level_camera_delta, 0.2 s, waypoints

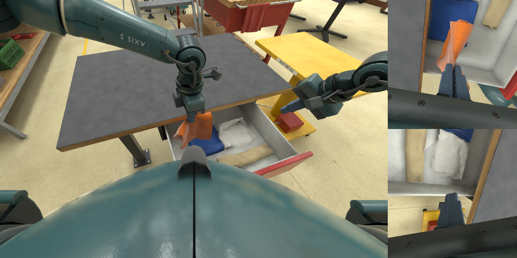R 301 348 328, -26 89 37, -65 -45 61, 0. L -11 366 307, -1 100 1, 33 1 -94, 3. Base. Head 0 54. Camera 1224, 0 81 58, 100 0 0

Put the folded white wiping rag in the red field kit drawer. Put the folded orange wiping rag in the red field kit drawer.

R503495498501507507500 L498518504500500500499 B500500500
